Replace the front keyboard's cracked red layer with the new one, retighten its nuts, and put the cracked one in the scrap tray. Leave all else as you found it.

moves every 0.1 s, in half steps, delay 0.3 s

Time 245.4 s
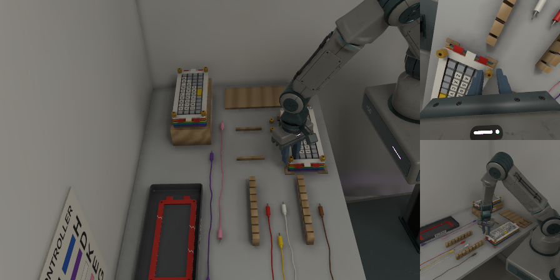C543 R543735470500600500425500434026e588601458

R500500500500394498500
R500498502500394500500
R500500500500396500500e491494531
R500500500500396498500
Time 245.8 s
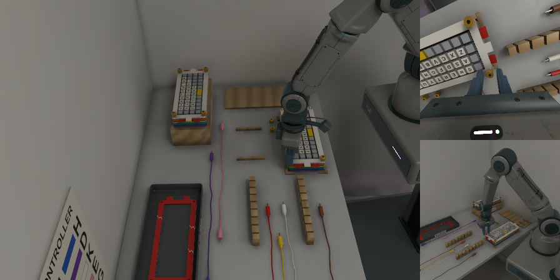C543 R543735470500600500493500400026e585599467

R500500498500394498500
R500500500500394500500
R500500502500394500500
R500500500500396500500
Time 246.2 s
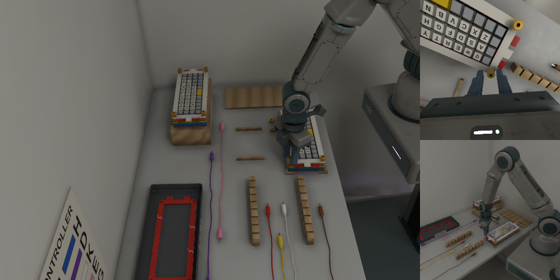C543 R543735470500600500566500425026e583598474

R500500500500396498500
R502500500500394498500
R500500500500394500500
R500500500500396500500e492500529
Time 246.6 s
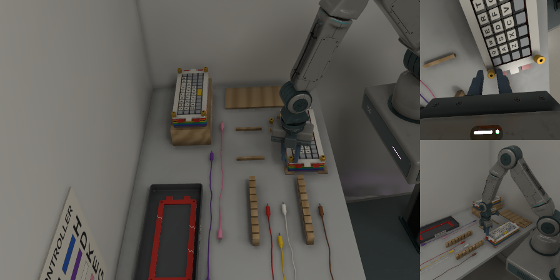C543 R543735470500600500600500493026e581597482

R500500500500396500500
R500500498500394498500
R500500500500394498500
R500500500498396500500
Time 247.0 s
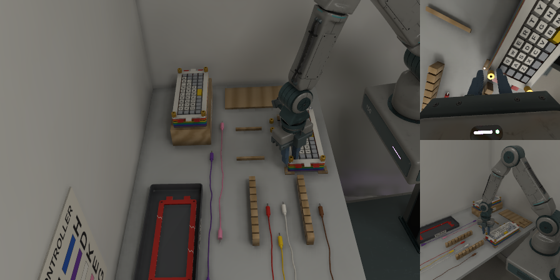C543 R543735470500600500575500566026e578598489

R500500500498396500500e493506535
R502500500500394500500
R502500498500400500500
R500500500500438498500
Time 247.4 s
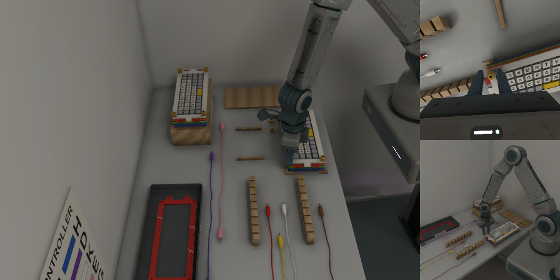C543 R543735470500600500516500599026e577599495

hold
R500500500500498500500
hold
R500500500498500500474
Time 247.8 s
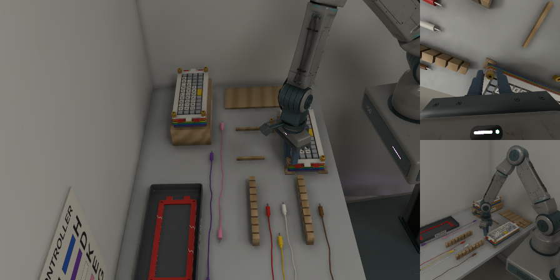C543 R543734470500600500451500587026e575601502

hold
R500500500
hold
R500500502500506500500
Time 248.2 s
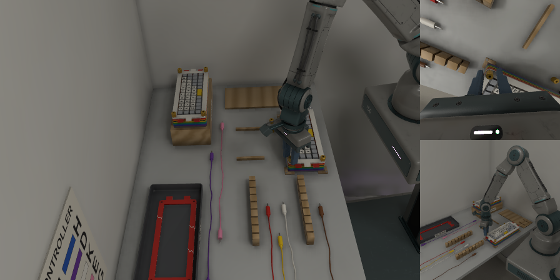C543 R543734470500600500451500587014e575601502

R500500502500524500500
R500500500502548500500
R500500500502576500500
R500500500502598500500
